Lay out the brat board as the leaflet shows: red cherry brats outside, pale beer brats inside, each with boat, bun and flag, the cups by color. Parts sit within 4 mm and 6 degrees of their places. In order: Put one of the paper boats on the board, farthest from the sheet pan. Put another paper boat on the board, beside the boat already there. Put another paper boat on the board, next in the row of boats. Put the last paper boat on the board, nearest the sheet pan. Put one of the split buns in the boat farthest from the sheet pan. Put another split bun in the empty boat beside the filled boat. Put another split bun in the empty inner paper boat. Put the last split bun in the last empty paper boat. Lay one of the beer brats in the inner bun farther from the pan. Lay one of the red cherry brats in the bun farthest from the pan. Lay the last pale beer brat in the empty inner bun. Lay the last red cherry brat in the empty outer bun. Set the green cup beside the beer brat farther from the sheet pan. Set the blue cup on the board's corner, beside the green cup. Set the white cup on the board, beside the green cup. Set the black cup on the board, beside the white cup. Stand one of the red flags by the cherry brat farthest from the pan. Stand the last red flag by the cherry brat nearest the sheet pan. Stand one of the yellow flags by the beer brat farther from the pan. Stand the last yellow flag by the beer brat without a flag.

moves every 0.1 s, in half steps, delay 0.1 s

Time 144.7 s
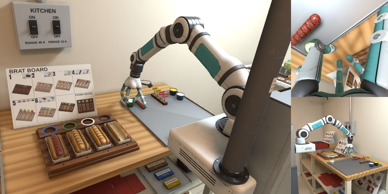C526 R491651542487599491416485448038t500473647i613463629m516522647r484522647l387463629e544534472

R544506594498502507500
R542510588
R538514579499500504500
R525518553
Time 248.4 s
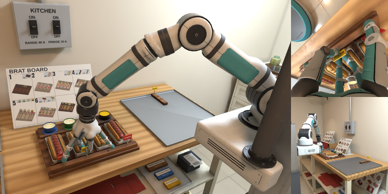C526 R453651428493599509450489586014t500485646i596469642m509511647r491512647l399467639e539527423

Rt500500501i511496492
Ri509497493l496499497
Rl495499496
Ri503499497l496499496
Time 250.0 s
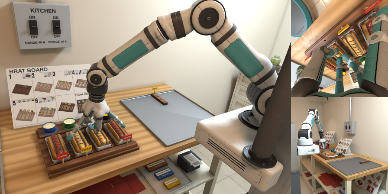C526 R461635446492599509450488586015t500485647i612464630m509513646r491512647l388464629e549514431

R545500596
R545500596
R547500595502500501500
R545500596
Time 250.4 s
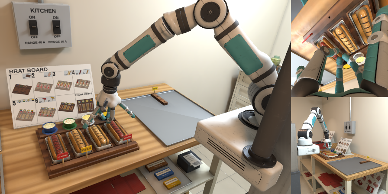C526 R469636465492599510449487585015t500485647i612464630m509513646r491512647l388464629e553512438

R545500596
R545500598502500499500
R547500597
R547500595502500501500
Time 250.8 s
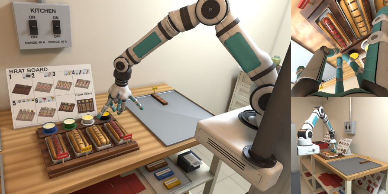C526 R479636487491599511449486585015t500485647i612464630m509513646r491512647l388464629e557511447

R544500594
R545500596504500499500
R545500596
R547500595502498501500
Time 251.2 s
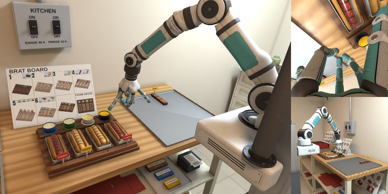C526 R489637511491599512449485584015t500485647i612464630m509513646r491512647l388464629e562512458

R545500596
R545500596
R545502596
R547502595502500499500
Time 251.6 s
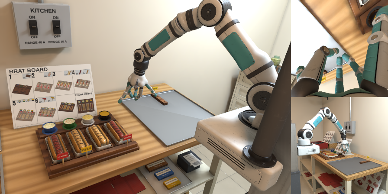C526 R497637530490599513448484584015t500485647i612464630m509513646r491512647l388464629e565514465

R547500595
R547500595504500501500
R545500596
R545500596
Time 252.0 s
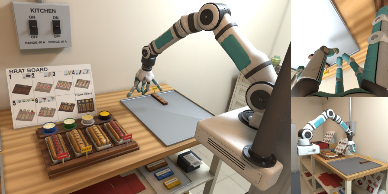C526 R508638554490599514448483584015t500485647i612464630m509513646r491512647l388464629e569521478

R545502596
R547502595502498501500
R547500595
R545500596
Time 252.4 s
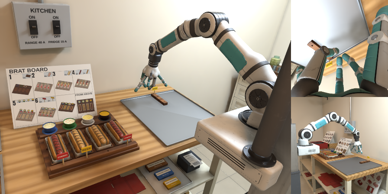C526 R517639572490598515447482583015t500485647i612464630m509513646r491512647l388464629e572528486

R545502596
R544504592504500501500
R541508584
R532512566
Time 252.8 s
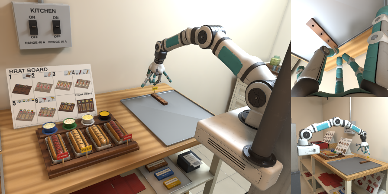C526 R527640595489598516447481583015t500485647i612464630m509513646r491512647l388464629e577546498

R521518540
R511514518
R504506505
hold
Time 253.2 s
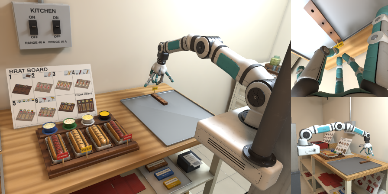C526 R530643602489598516447481583015t500485647i612464630m509513646r491512647l388464629e578555502

R501498498
hold
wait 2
R501498496
hold
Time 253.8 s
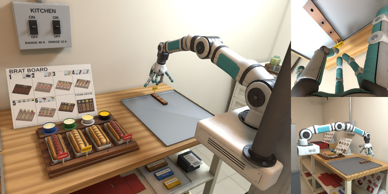C526 R530643601489598516447481583015t500485647i612464630m509513646r491512647l388464629e578555502

hold
hold
R502510499
R502524499
R501534498
